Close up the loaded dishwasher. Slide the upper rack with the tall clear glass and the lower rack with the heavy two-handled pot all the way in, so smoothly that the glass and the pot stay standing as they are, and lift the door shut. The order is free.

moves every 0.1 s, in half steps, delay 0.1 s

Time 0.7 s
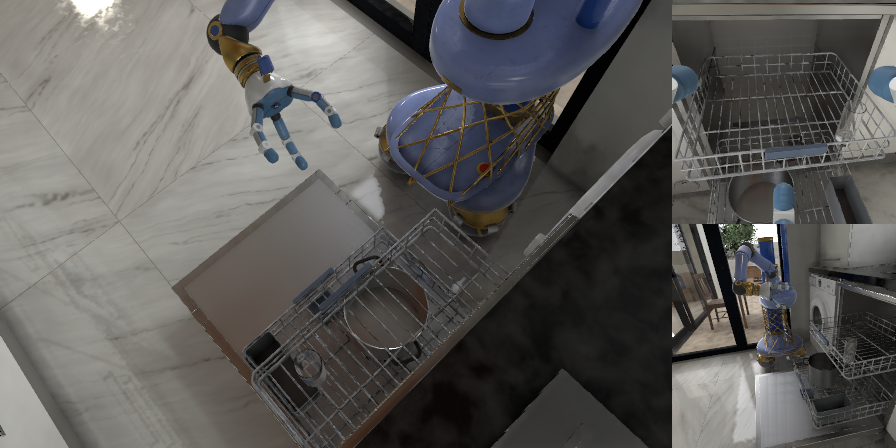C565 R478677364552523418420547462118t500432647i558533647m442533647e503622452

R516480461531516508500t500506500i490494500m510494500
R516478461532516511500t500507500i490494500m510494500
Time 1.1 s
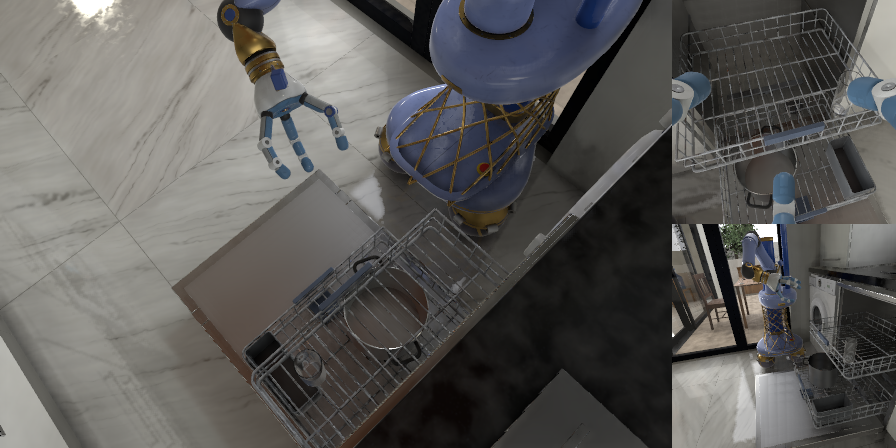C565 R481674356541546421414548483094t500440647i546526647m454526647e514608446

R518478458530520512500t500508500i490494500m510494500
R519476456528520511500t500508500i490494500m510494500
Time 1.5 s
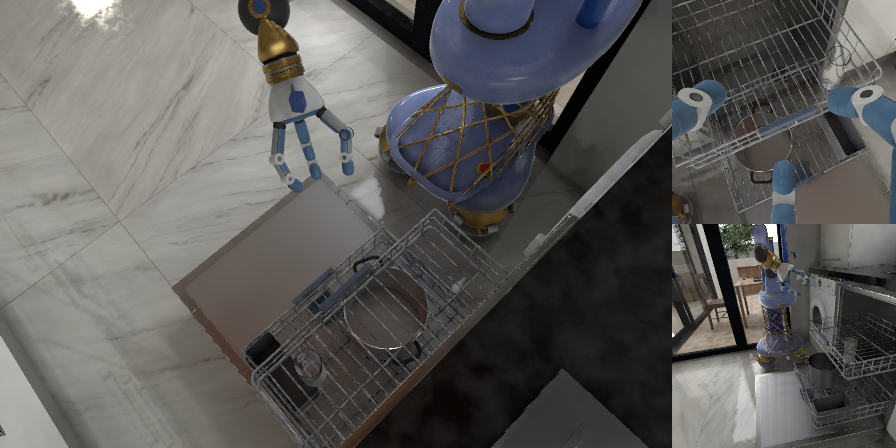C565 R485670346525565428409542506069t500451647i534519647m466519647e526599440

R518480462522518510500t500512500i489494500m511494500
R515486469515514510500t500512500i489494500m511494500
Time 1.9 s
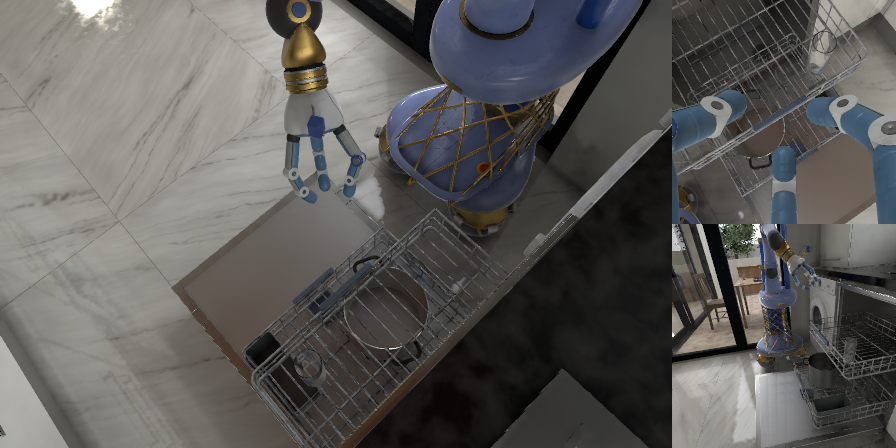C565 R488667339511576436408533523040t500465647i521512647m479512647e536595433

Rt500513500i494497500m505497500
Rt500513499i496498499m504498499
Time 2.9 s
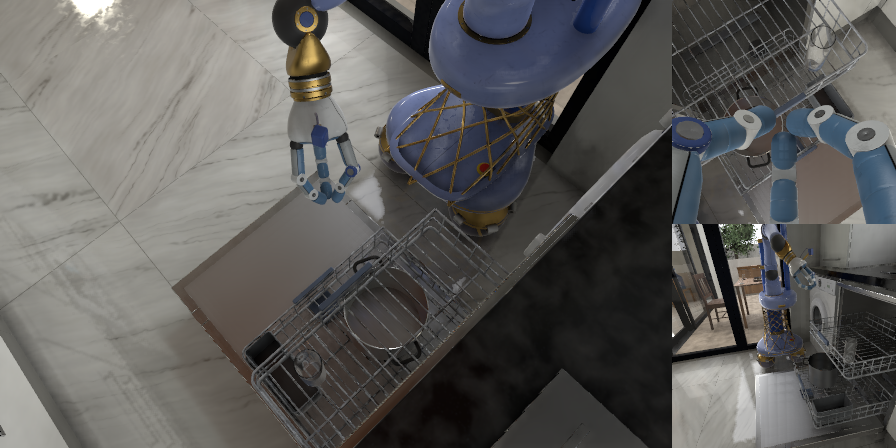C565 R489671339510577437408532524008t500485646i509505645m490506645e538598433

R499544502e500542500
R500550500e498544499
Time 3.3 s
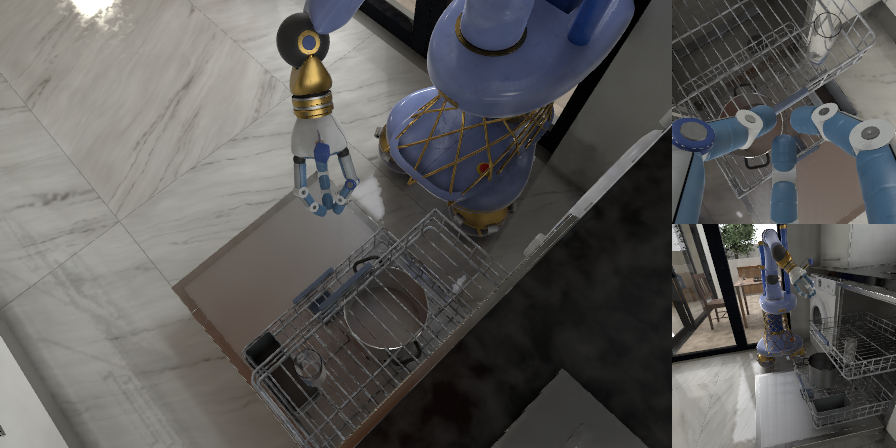C565 R489681339510577437408532524013t500485647i512507646m488507646e537607432

R500540500e500540500
R500538500e500540500
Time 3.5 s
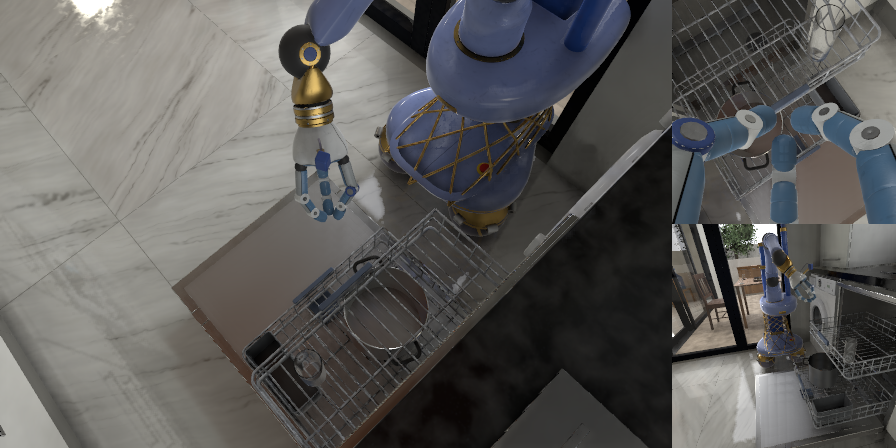C565 R488686339510577437408532524013t500485647i512507646m488507646e537611432

R500538500e500540500
R500536500e502538501
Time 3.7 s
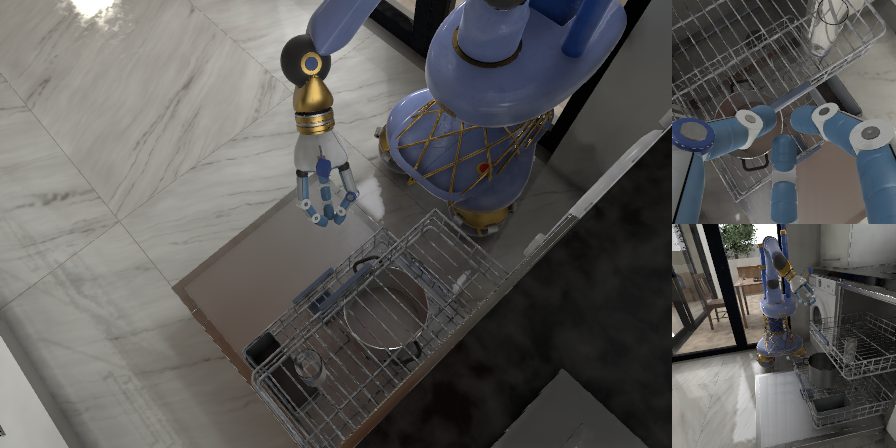C565 R488690339510577437408532524013t500485647i512507646m488507646e537616432

R500538500e500538500
R500540500e500540500
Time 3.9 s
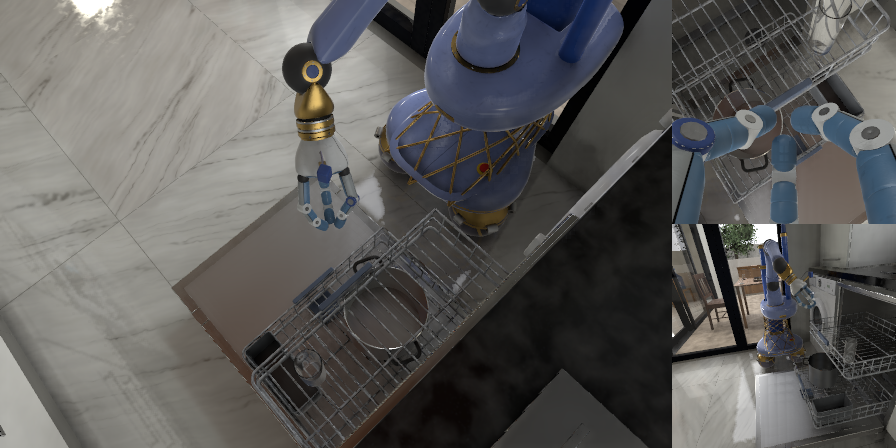C565 R488695339510577437408532524013t500485647i512507646m488507646e537620432

R500538500e500540500
R500540500e500540500
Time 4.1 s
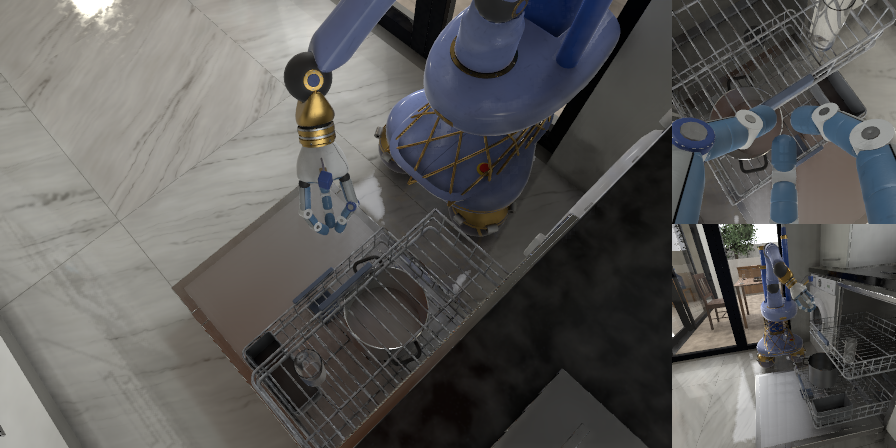C565 R488699339510577437408532524013t500485647i512507646m488507646e537625432

R500540500e500540500
R500538500e500540500
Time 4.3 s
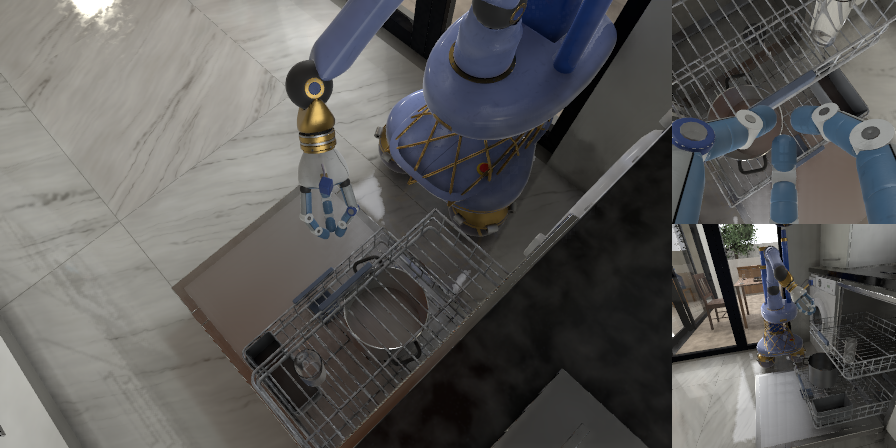C565 R488704339510577437408532524013t500485647i512507646m488507646e537629432

R500536500e502538501
R500536500e502538501
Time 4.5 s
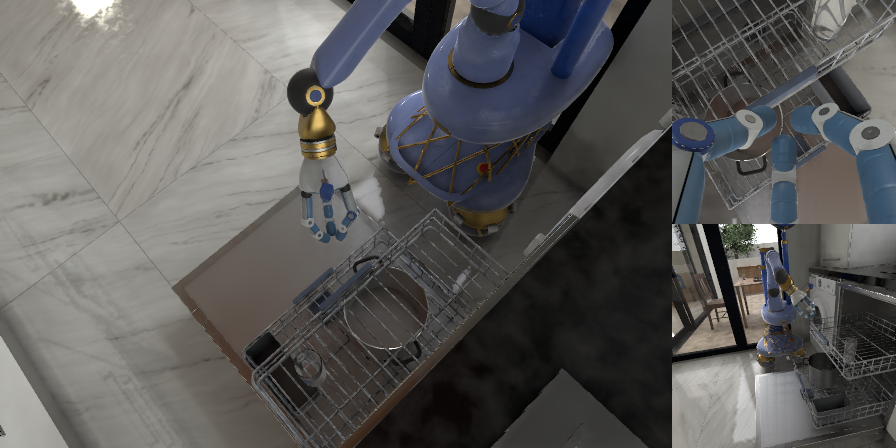C565 R488708339510577437408532524013t500485647i512507646m488507646e537633432

R500540500e500540500
R500540500e499540502
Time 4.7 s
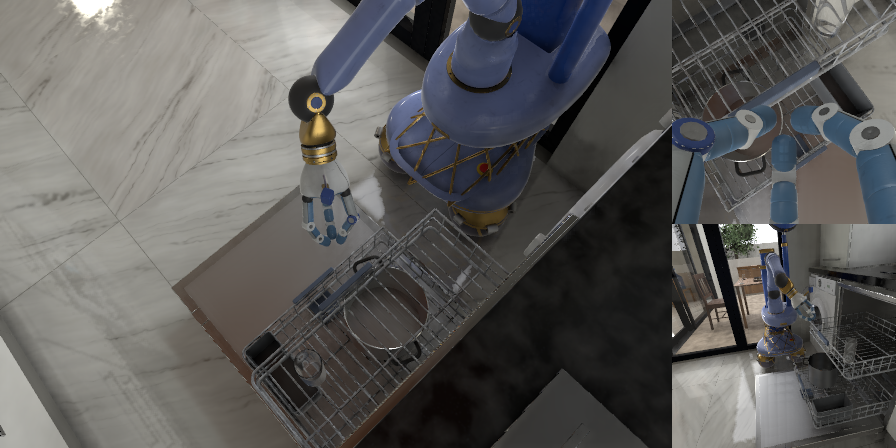C565 R488711339510577437408532524013t500485647i512507646m488507646e537638432

R500540500e499540502
R499540502e500540500
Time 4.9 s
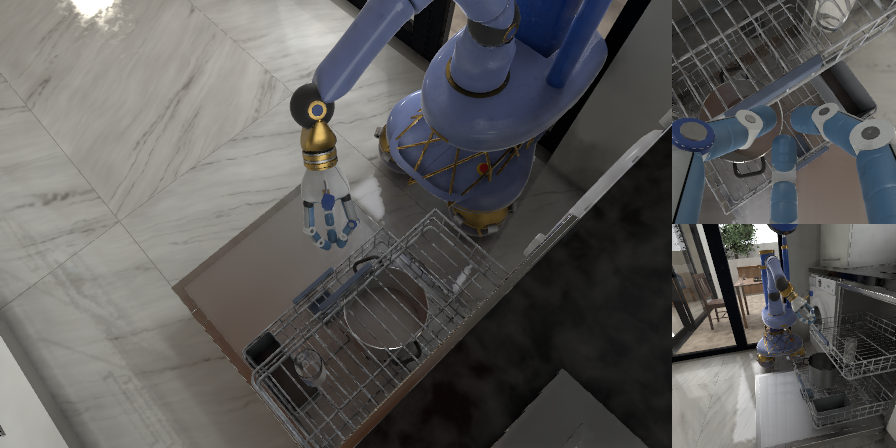C565 R488717339510577437408532524013t500485647i512507646m488507646e537642432

R500538500e502538501
R500538500e500540500
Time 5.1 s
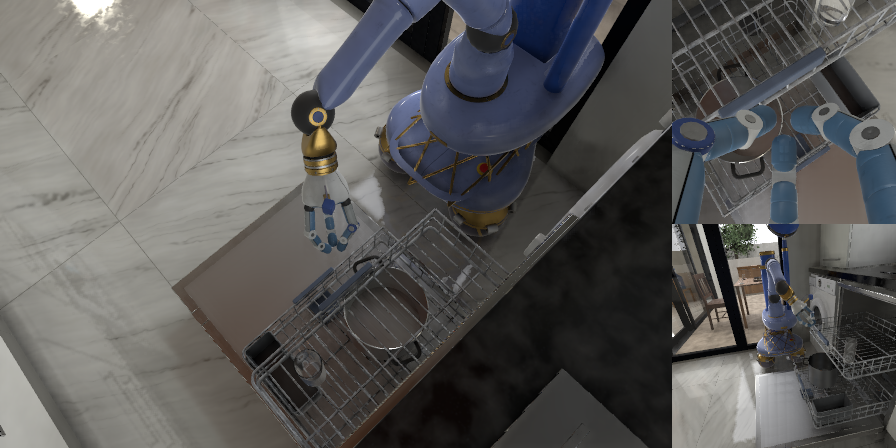C565 R488721339510577437408532524013t500485647i512507646m488507646e537647432

R500538500e502540501
R500540500e502540501
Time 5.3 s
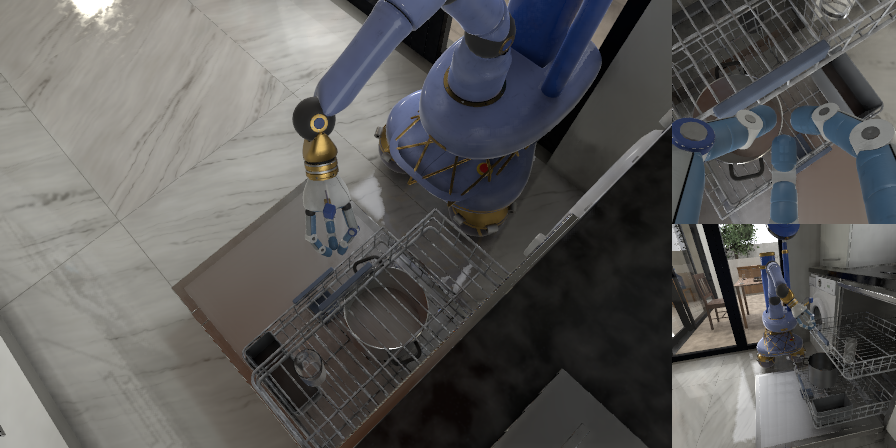C565 R488724339510577437408532524013t500485647i512507646m488507646e537651432

R500538500e500540500
R500540500e500540500
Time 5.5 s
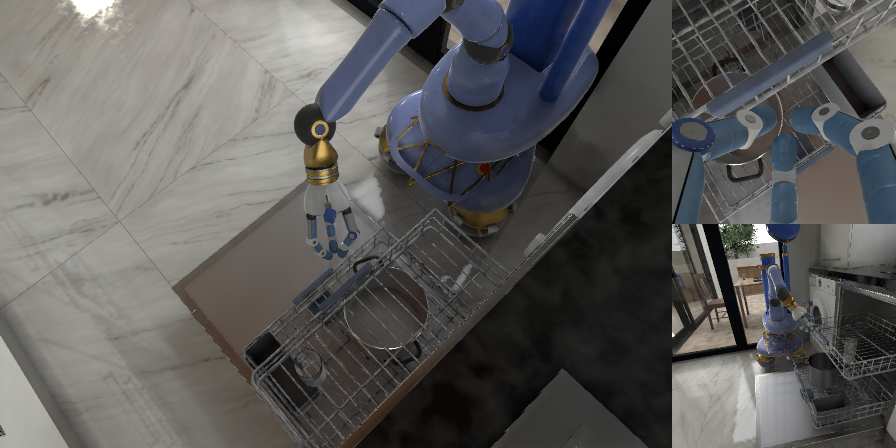C565 R489730339510577437408532524013t500485647i512507646m488507646e537655432

R500540500e500540500
R500540500e500540500
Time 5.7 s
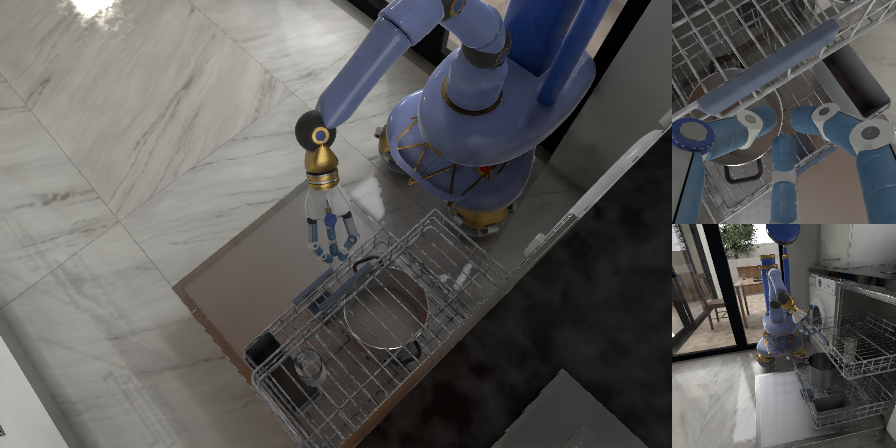C565 R488733339510577437408532524013t500485647i512507646m488507646e537660432

R500538500e502540501
R500532500e504540502
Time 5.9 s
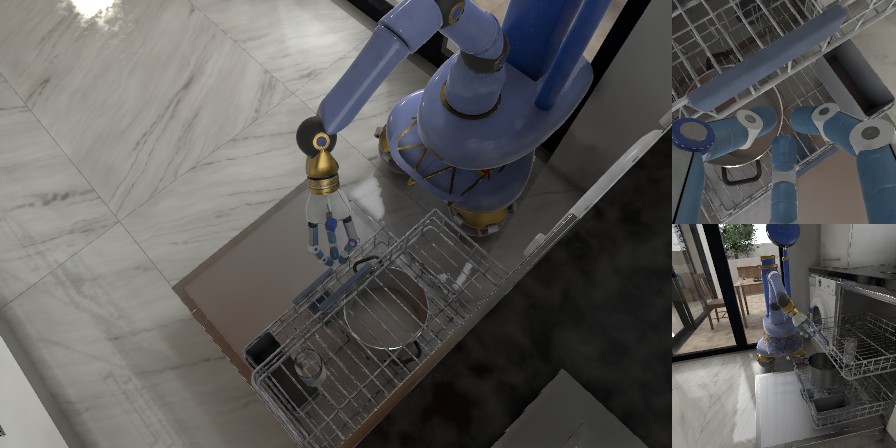C565 R488738339510577437408532524013t500485647i512507646m488507646e537664432

R500522500e504532502
R500514500e502520501
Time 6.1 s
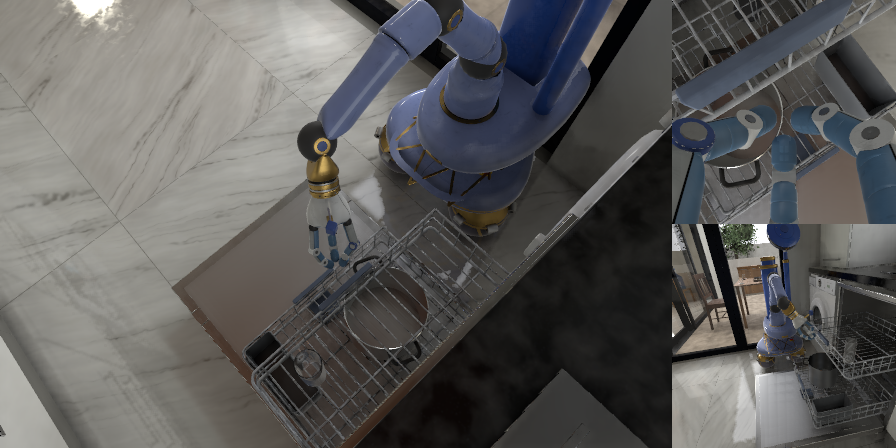C565 R488741339510577437408532524013t500485647i512507646m488507646e537669433

R500508500
hold
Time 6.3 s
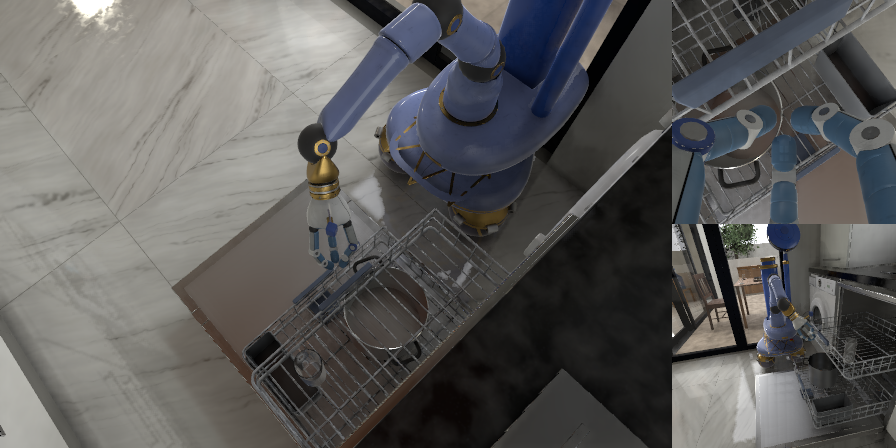C565 R488743339510577437408532524013t500485647i512507646m488507646e538671433

hold
hold
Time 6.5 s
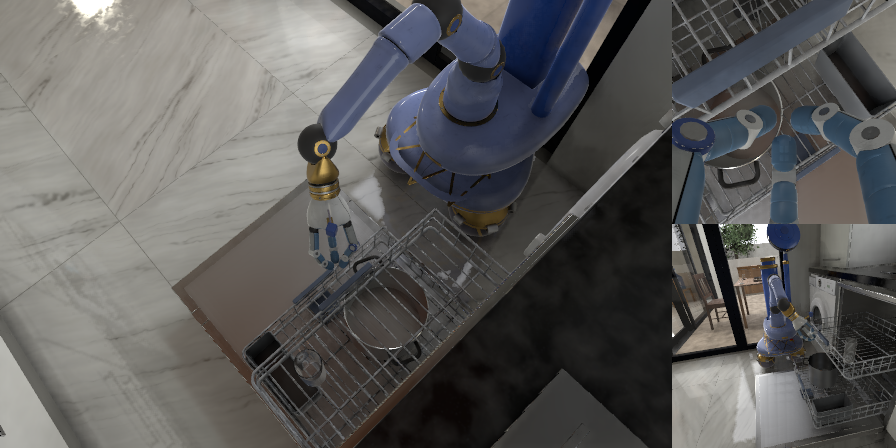C565 R488743339510577437408532524013t500485647i512507646m488507646e538671433

R511500490
R522500477
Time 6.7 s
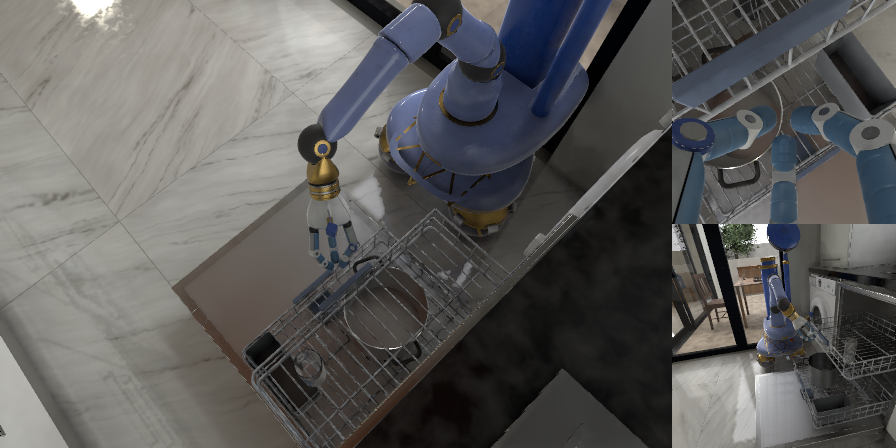C565 R489743338510577437408532524013t500485647i512507646m488507646e538671433

R524500474
R522500477
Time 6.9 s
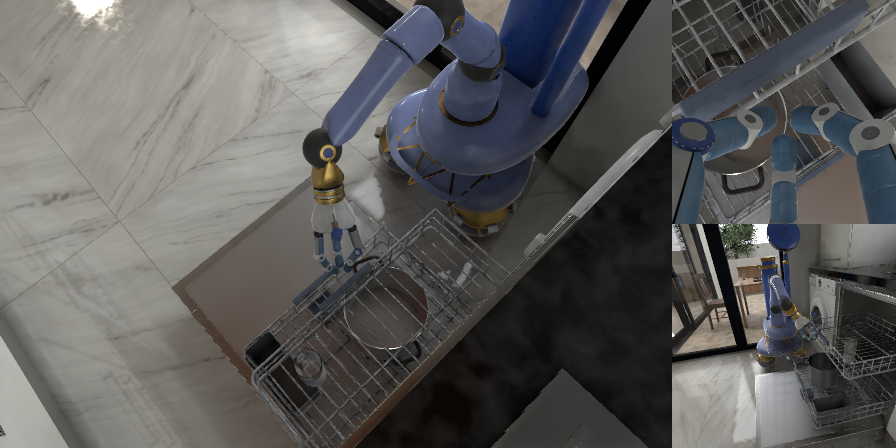C565 R492743335510577437408532524013t500485647i512507646m488507646e538671432

R521500479498500499500
R524500474
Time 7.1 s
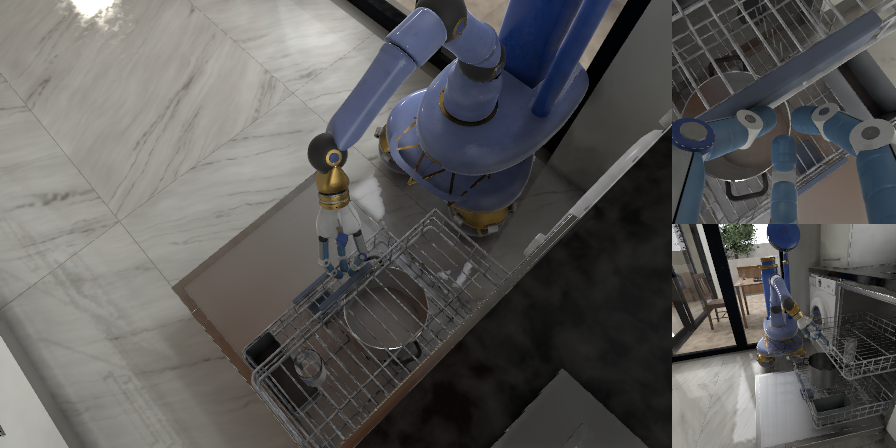C565 R494743333510577437408532524012t500487646i512507646m488507646e539671430

R533500463498500499500t500497501
R543500452496498500500
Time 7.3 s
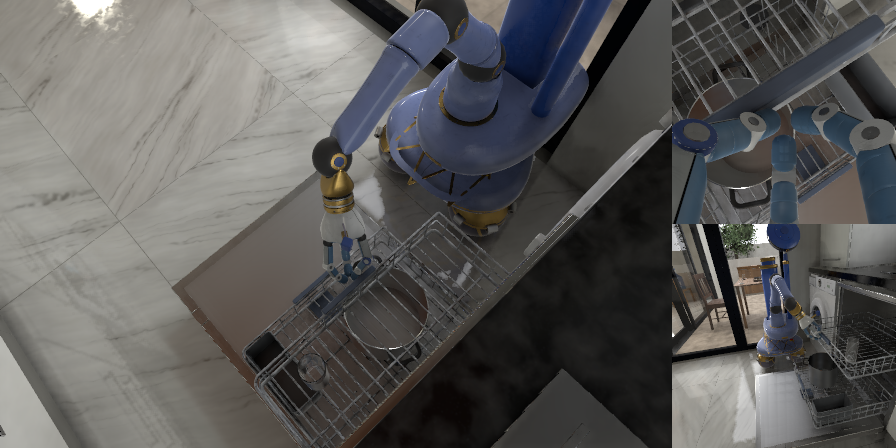C565 R496743330510576436408532524011t500489645i512507646m488507646e540672430

R552500443492496498500t500495502
R558500435490494497500t500494502
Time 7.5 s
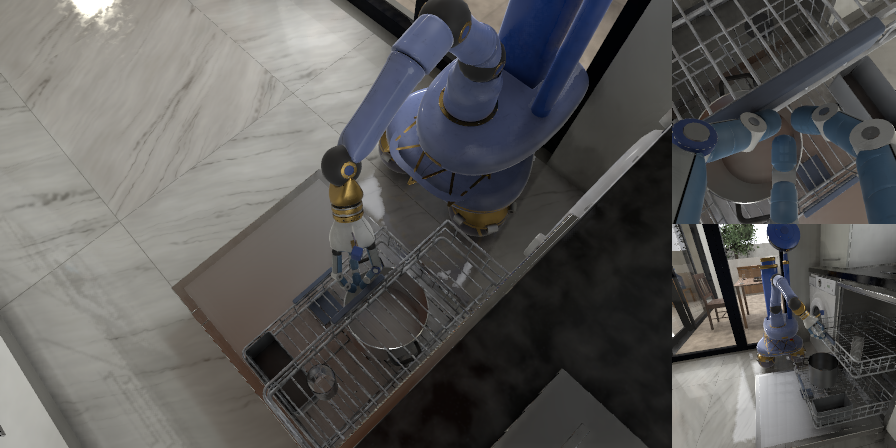C565 R501744325511575435408533522010t500489645i512507646m488507646e541672428

R561500432487490498500t500493503
R561500432484490497500t500493503
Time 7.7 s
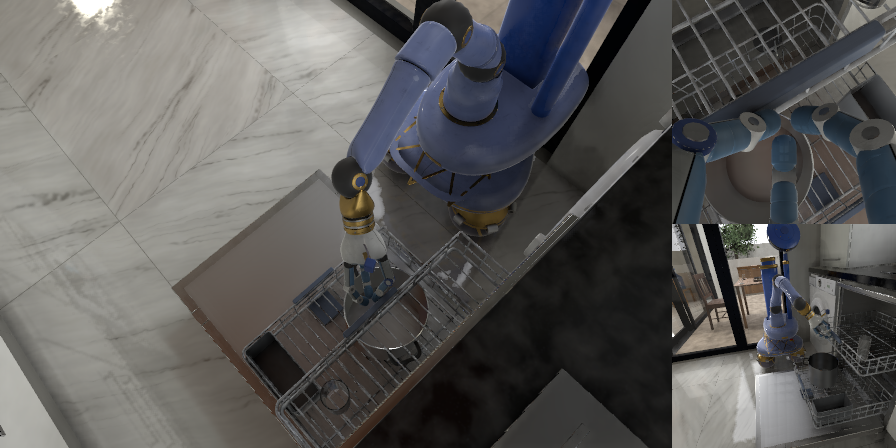C565 R508744318514573433408535519011t500489645i512507646m488507646e542673425

R561500434484490497500t500493503
R561500432484490497500
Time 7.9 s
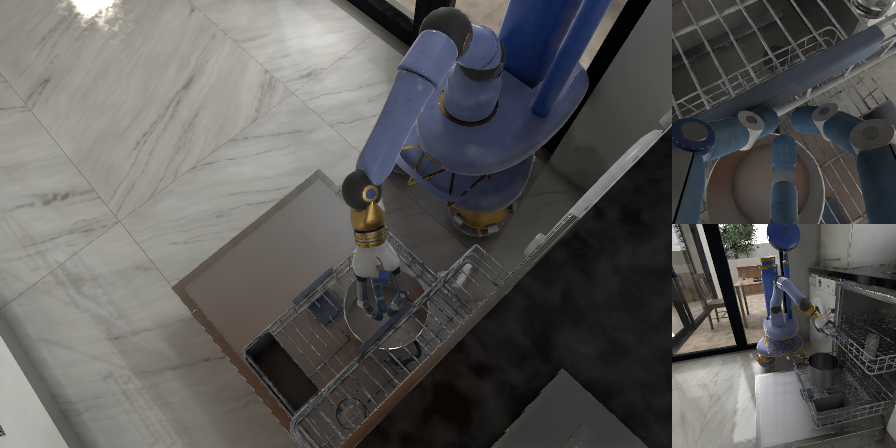C565 R514744310517568429408537513012t500487646i512507646m487507646e542675423

R561500432484490497500
R561500434487492496500t500494502
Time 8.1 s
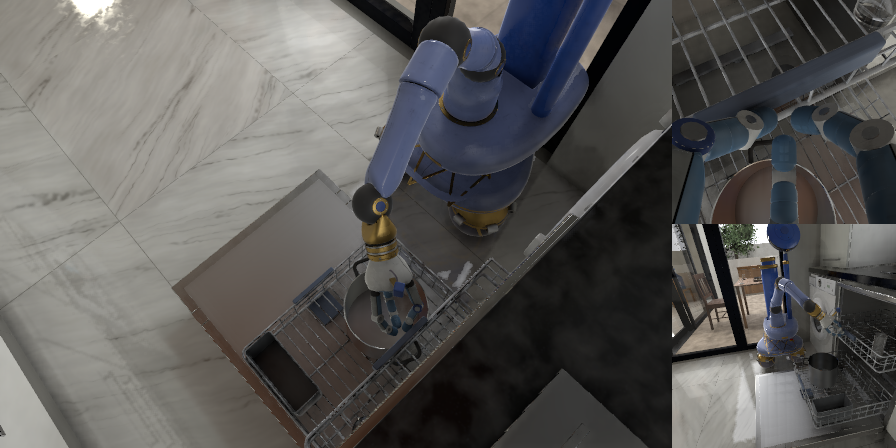C565 R519744305520565427408538509012t500486646i512507646m487507646e541677420

R561498434490494497500
R561498434492496498500
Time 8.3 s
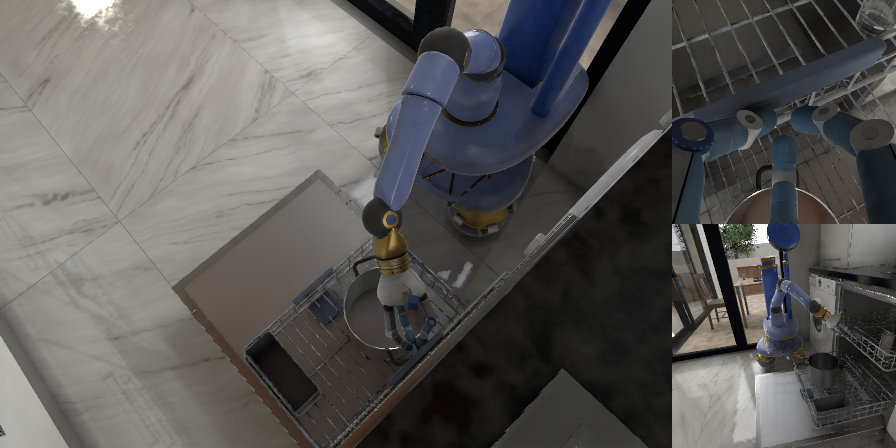C565 R526744297523562425408539504013t500486646i512507646m487507646e541680416

R559498437
R554498444
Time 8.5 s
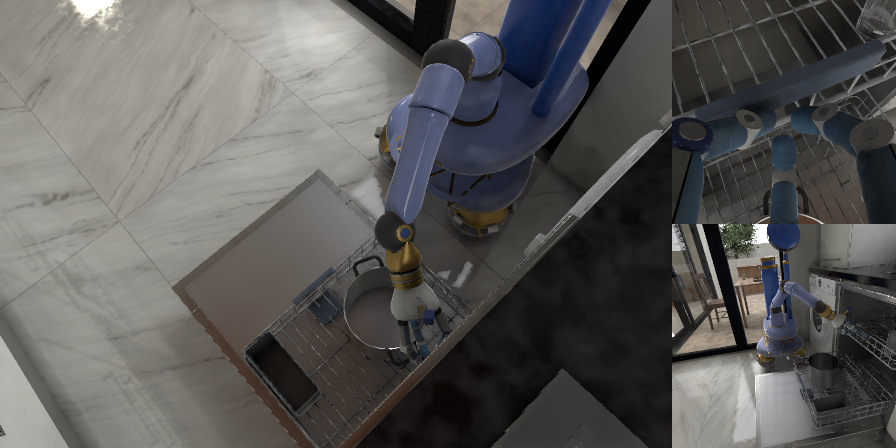C565 R532744290524560423408540502013t500485646i512507646m487507646e543683412

R545498453t500495502
R533500463
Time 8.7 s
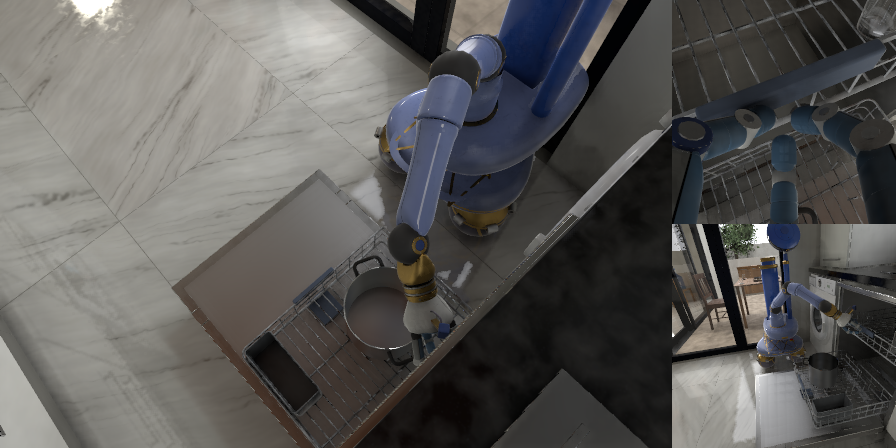C565 R539743283525559423408540501013t500484647i512507646m487507646e546686407

R524500474t500496502
R518500482t500497502
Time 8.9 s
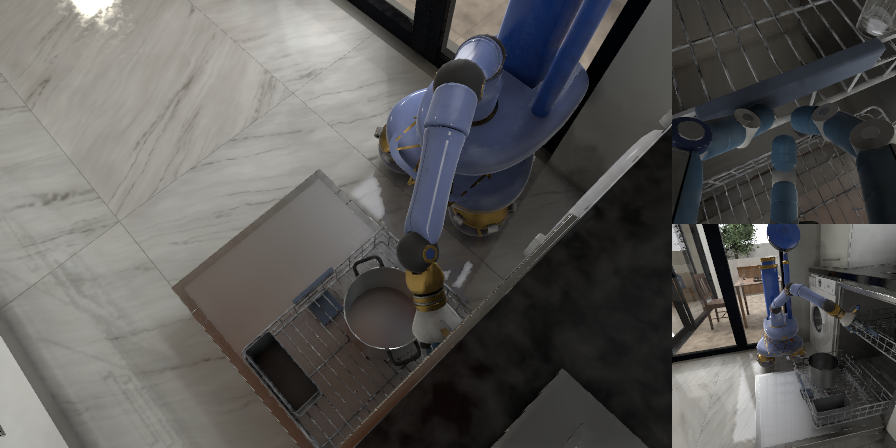C565 R542743279525559423408540501014t500483647i512507646m487507646e548688404

R513498486
R511498487t500498501
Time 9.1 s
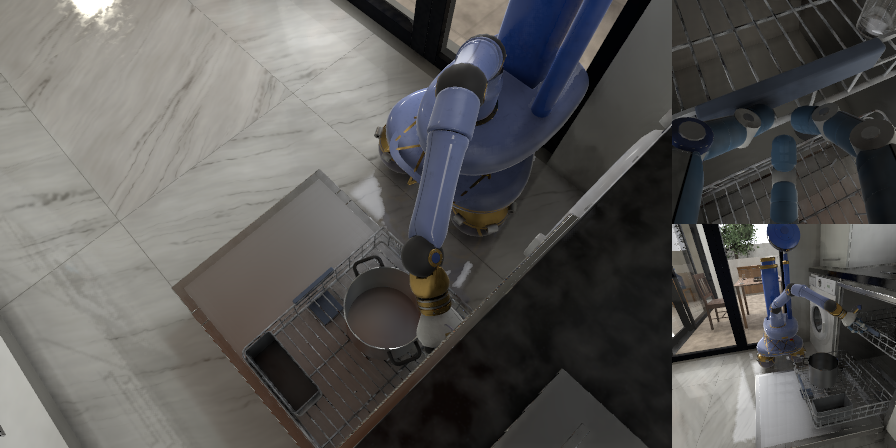C565 R544743278525559423408540501013t500485647i512507646m487507646e549689403

R511500487
R511500487t500493503
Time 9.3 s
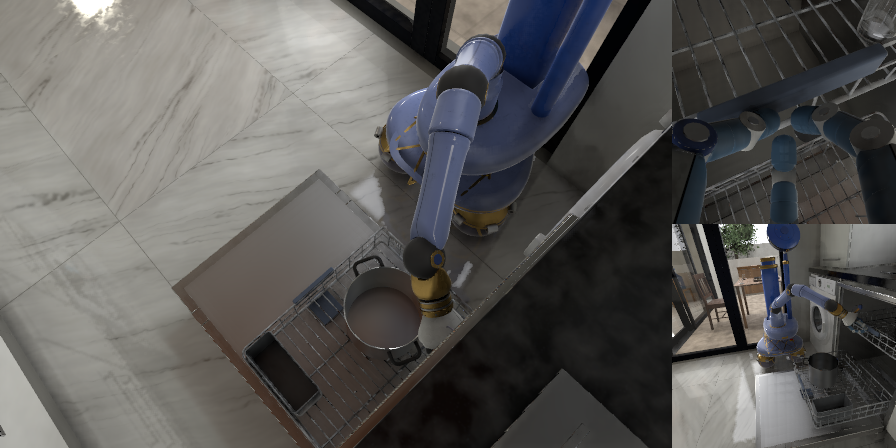C565 R544743277525559423408540501010t500489645i512507646m487507646e550690402

R509502491t500490504
R508502493t500488505
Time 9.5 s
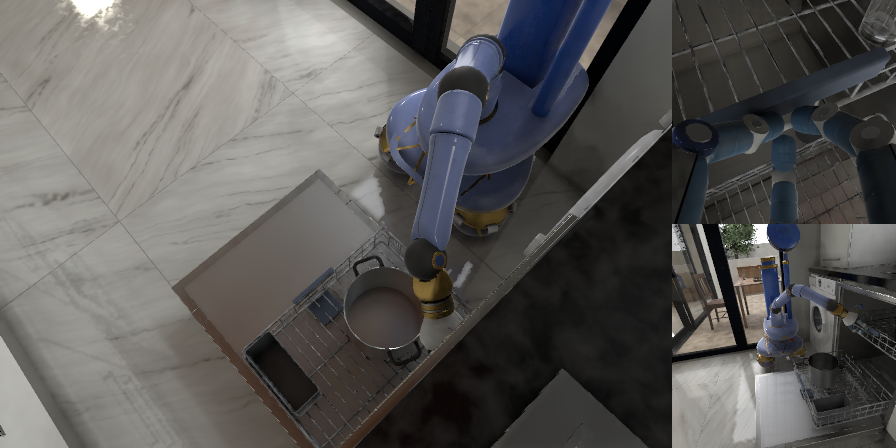C565 R545743276525559423408540501009t500492644i512507646m487507646e550690402

Rt500486506
R505502494t500485506
R502502496t500483507
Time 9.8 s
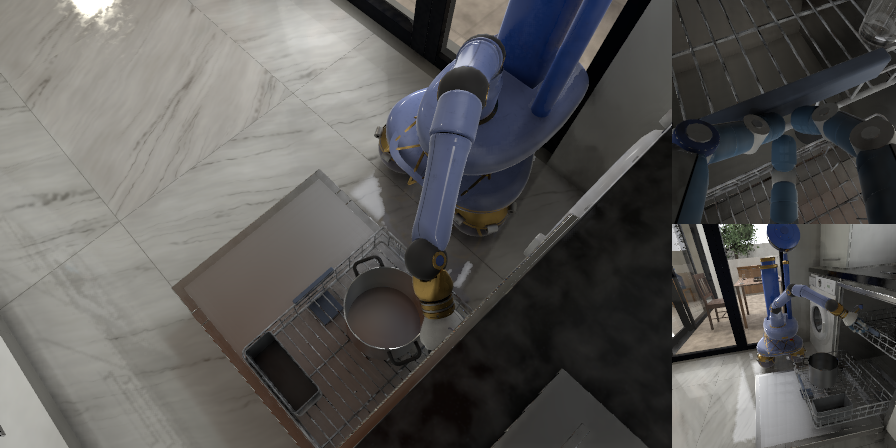C565 R545743276525559423408540501008t500492643i512507646m487507646e550690402

R490502511t500482507
R475502530504500500500t500482507
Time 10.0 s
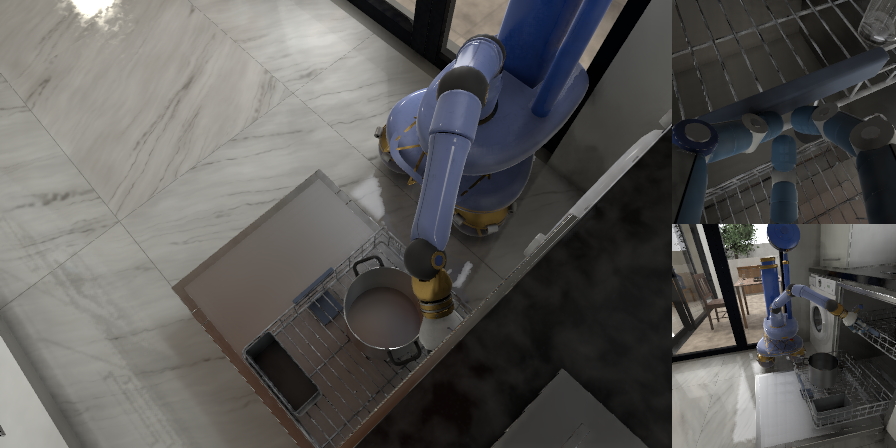C565 R544743277525559423408540501010t500489645i512507646m487507646e550690402

R454502554506500501500t500485505
R435504571507500503500t500498500
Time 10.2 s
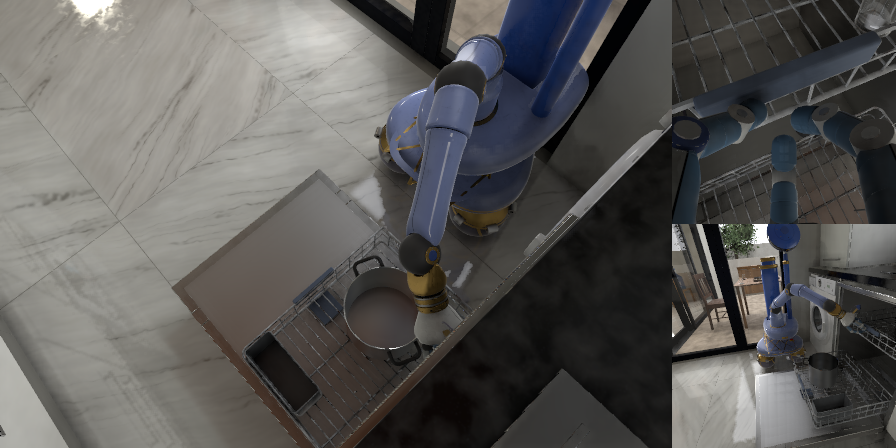C565 R541744281525560424408540502020t500475650i512507646m487507646e549689404

R427510578510500503500t500509497
R425518582513502504500t500512496
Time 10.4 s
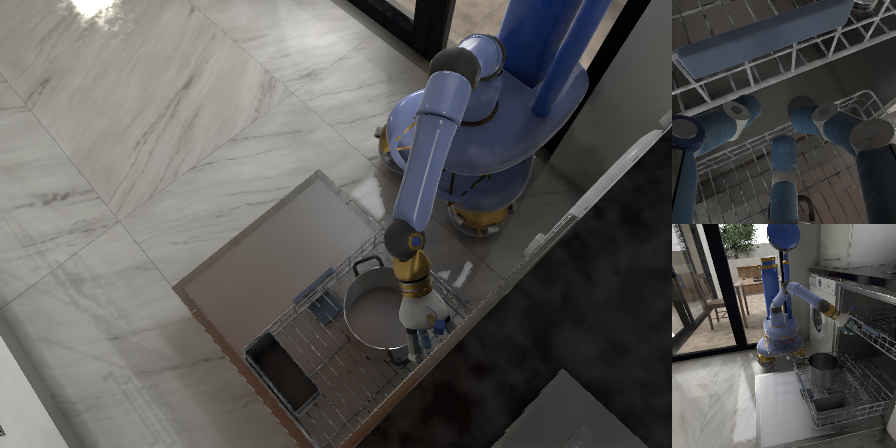C565 R534744289524562425408539503020t500474650i512507646m487507646e546685408

R430524577515502505500
R432530576516504503500
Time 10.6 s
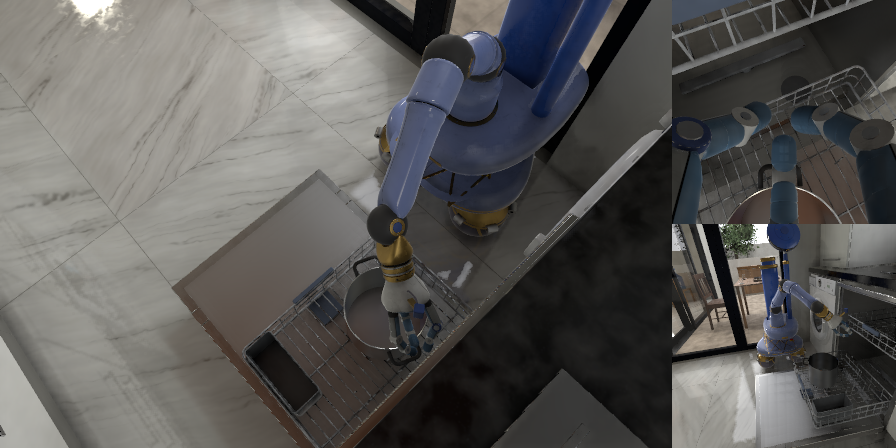C565 R526747298522566428407537506015t500483648i512507646m487507646e543682413

R432534576518504504500
R432534576518504504500
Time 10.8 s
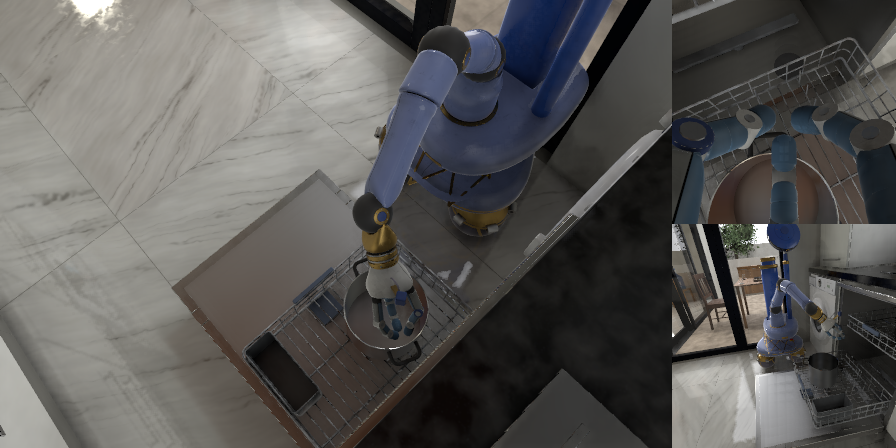C565 R518750306520570432407536509013t500485647i512507646m487507646e541680417

R431536575516504503500
R431536575515504505500
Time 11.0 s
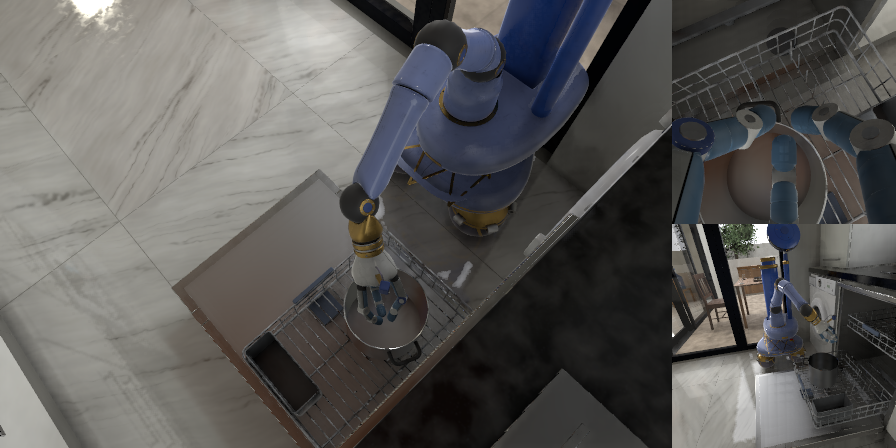C565 R511754315518574436407534513013t500485647i512507646m487507646e539679419

R433536574512504503500
R433536574508504502500
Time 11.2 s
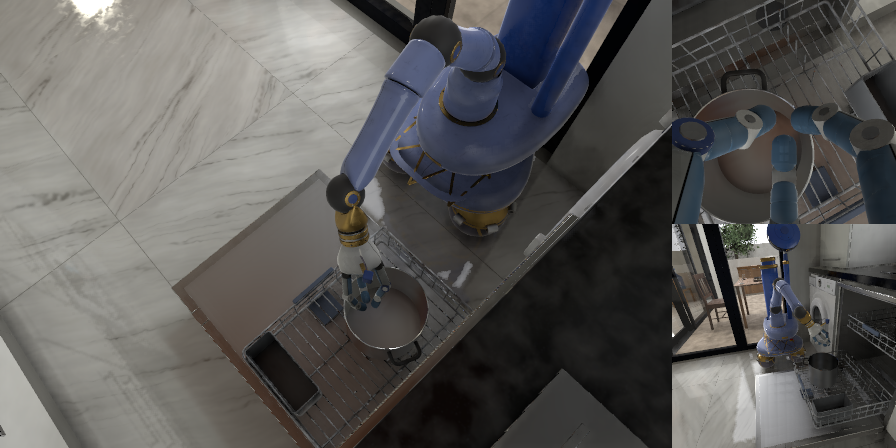C565 R503758323515578439406531516013t500485647i512507646m487507646e537678421

R432538576506504501500
R432538578502504501500
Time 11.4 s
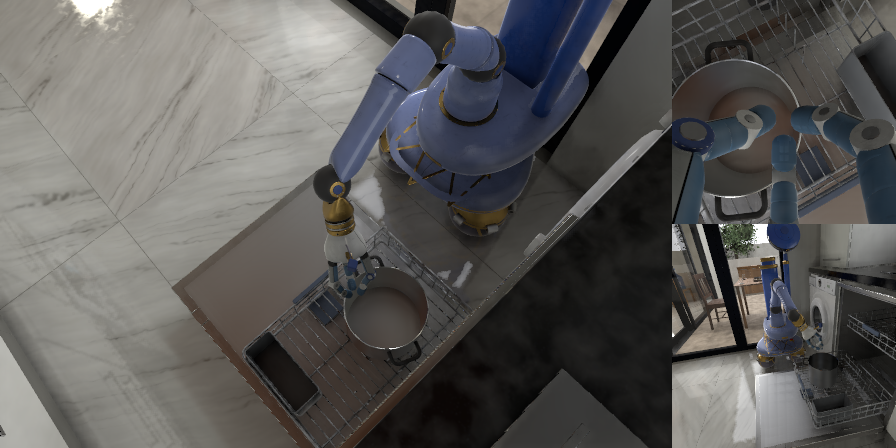C565 R495763331514579441406530518013t500485647i512507646m487507646e534678424

R433536574496504498500
R433536574494504499500
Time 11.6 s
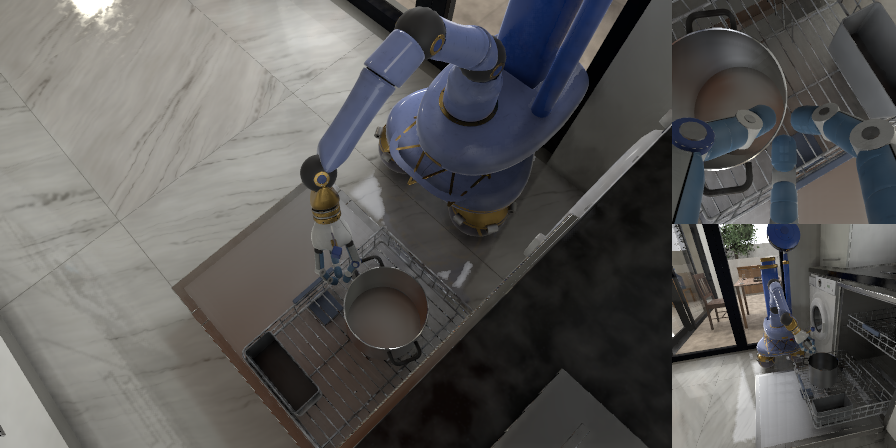C565 R490766338513579441407530519013t500485647i512507646m487507646e530679428

R432542576492504498500
R435544575488504497500
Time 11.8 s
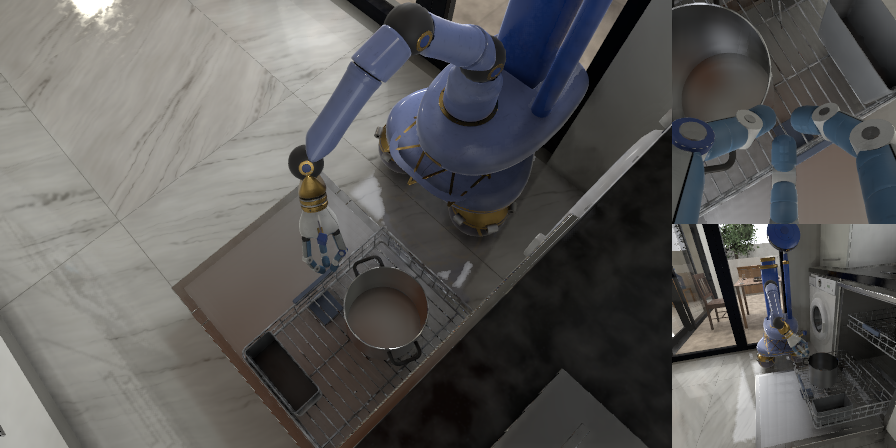C565 R480771348513577438407531520013t500485647i512507646m487507646e526680432

R440552569486504498500e449534542
R442564565484504497500
